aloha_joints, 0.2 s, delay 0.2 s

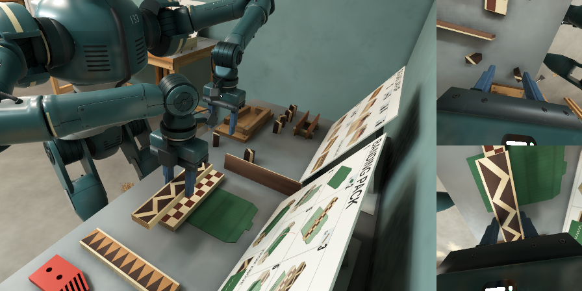R joints 84 29 -84 95 -95 94 -35, 472 -101 92, 0 0 -100, 98 18 0, 43. L joints 115 43 -120 123 -81 69 -6, 369 159 93, 0 0 -100, -99 -17 0, 58. Torso joints 384. Base. Camera 824 -413 500, -53 65 -54, 75 66 6
[2.013, 0.742, -2.103, 2.149, -1.412, 1.211, -0.110, 0.53, 1.464, 0.513, -1.458, 1.658, -1.658, 1.640, -0.613, 0.39, 0.384, 0.000, 0.000, 0.000]

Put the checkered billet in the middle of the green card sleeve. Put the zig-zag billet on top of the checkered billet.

[2.064, 0.880, -2.158, 2.232, -1.436, 1.235, -0.165, 0.53, 1.414, 0.329, -1.503, 1.576, -1.717, 1.589, -0.518, 0.31, 0.384, 0.000, 0.000, 0.000]
